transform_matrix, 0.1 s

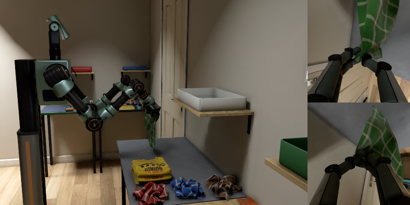R 634 -127 1044, 57 24 -78, -67 68 -28, 0, tips 0 -6 145, 12 4 146, -12 5 147. L 636 130 1047, 61 -29 -74, -78 -6 -62, 0, tips 0 3 145, 12 -4 148, -12 -2 145. Base. Camera 209 -1703 1413, 25 95 -18, 97 -25 1
right matrix: -0.469 -0.675 0.570 0.634 -0.688 0.684 0.243 -0.127 -0.554 -0.278 -0.785 1.044; gripper: 0.000; thumb: 0.000 -0.006 0.145; index: 0.012 0.004 0.146; middle: -0.012 0.005 0.147
left matrix: -0.130 -0.785 0.606 0.636 -0.955 -0.064 -0.288 0.130 0.265 -0.616 -0.742 1.047; gripper: 0.000; thumb: 0.000 0.003 0.145; index: 0.012 -0.004 0.148; middle: -0.012 -0.002 0.145
base: 0.000 0.000 0.000

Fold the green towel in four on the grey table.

right matrix: -0.469 -0.675 0.570 0.639 -0.688 0.684 0.243 -0.126 -0.554 -0.278 -0.785 1.042; thumb: 0.000 0.019 0.130; index: 0.012 -0.015 0.135; middle: -0.012 -0.017 0.135
left matrix: -0.130 -0.785 0.606 0.641 -0.956 -0.064 -0.288 0.130 0.264 -0.616 -0.742 1.044; gripper: 0.001; thumb: 0.000 -0.020 0.130; index: 0.012 0.020 0.134; middle: -0.012 0.016 0.136
